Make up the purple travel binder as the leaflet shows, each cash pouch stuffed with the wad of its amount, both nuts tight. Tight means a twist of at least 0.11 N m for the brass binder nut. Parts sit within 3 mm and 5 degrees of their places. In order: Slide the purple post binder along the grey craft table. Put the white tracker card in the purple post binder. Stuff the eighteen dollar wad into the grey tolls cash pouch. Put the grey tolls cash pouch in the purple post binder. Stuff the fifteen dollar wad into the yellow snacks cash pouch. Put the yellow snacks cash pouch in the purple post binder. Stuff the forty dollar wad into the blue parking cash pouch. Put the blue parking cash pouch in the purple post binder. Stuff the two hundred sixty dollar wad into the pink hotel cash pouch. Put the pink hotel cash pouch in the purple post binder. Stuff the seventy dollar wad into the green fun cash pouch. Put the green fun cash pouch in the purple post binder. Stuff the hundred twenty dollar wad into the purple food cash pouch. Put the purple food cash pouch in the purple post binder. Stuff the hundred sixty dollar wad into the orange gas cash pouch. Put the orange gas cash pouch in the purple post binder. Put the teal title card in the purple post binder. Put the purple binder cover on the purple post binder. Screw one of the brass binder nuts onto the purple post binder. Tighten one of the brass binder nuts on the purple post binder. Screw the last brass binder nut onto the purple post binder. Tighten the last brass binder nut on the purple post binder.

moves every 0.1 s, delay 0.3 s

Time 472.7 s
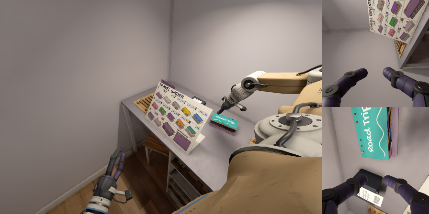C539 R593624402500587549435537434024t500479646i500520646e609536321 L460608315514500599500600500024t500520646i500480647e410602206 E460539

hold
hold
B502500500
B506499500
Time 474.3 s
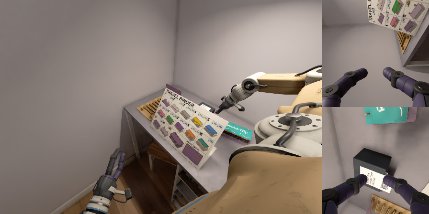C539 R592624402498587550434536434024t500479646i500520646e608536321 L459608315514500599500600500024t500520646i500480647e410602207 E460539

B552489500
B552489500
B553489500
B552489501
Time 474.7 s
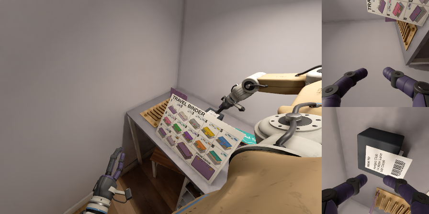C539 R592624402498587550435536434024t500479646i500520646e609536321 L460608315514500599500600500024t500520646i500480647e410602206 E460539

B551488501
B551488500
B550489500
B548490500
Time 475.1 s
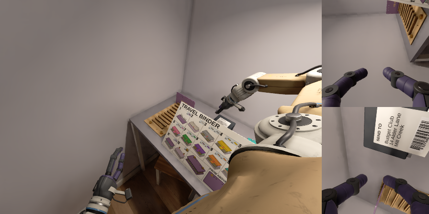C539 R592624402498587550435536434024t500479646i500520646e609536320 L460608315514500599500600500024t500520646i500480647e411602206 E460539

B547490500
B545490500
R500498498 B542491500
B538492500
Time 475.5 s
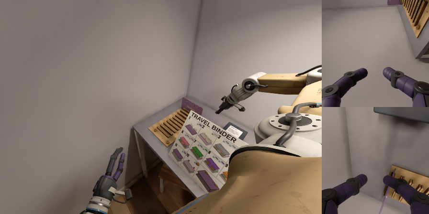C539 R592624402498587550435536434024t500479646i500520646e609536320 L460608315514500599500600500024t500520646i500480647e410602206 E460539

B535492500
B530493501
B527494501
B523495500
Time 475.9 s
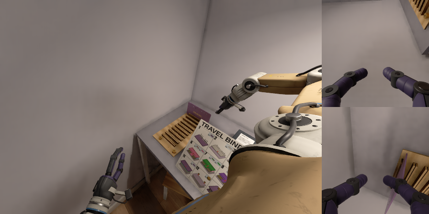C539 R592624402498587550435536434024t500479646i500520646e609536320 L460608314514500599500600500024t500520646i500480647e411602205 E460539

B518496500
B514497500
B509498500
hold
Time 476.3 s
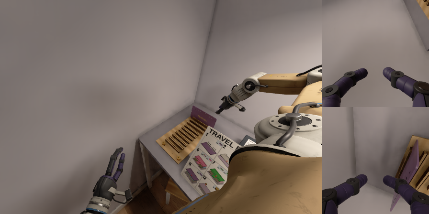C539 R592624401498587550435536434024t500479646i500520646e609536320 L460608314514500599500600500024t500520646i500480647e411602205 E460539

hold
hold
hold
hold
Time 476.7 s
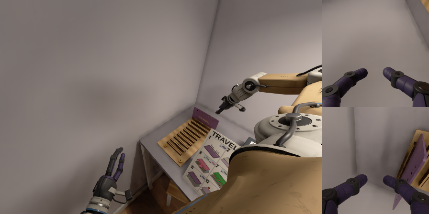C539 R592624402498587550434536434024t500479646i500520646e609536320 L460608314514500599500600500024t500520646i500480647e411602206 E460539

hold
hold
hold
R496498499499500503500
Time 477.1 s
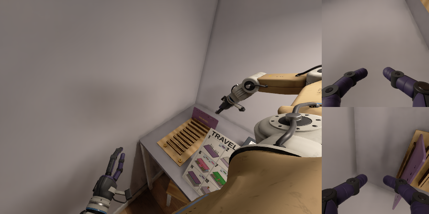C539 R592624402498587550435536434024t500479646i500520646e609536320 L460608315514500599500600500024t500520646i500480647e410602206 E460539

R490497499498500506500
R480495498496502511500
R472494496493504515500
R468497495490505516500
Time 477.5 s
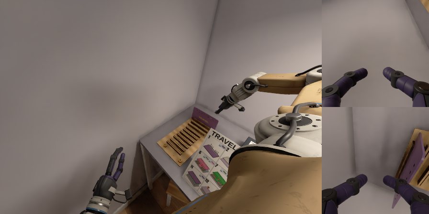C539 R590624402494587548433533433024t500479646i500520646e609536321 L460608315514500599500600500024t500520646i500480647e410602206 E460539

R468500495489504515500
R476502497491502512500
R486502499494501507500
R493500499
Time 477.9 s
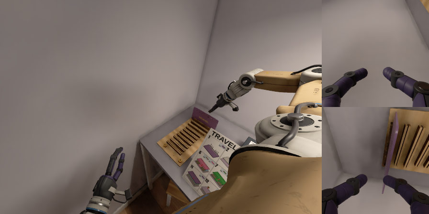C539 R577623401478590538424509435024t500479646i500520646e606538324 L460608315514500599500600500024t500520646i500480647e410602206 E460539

R497499499500500501500
R499498498
hold
Rt500505500i500496500
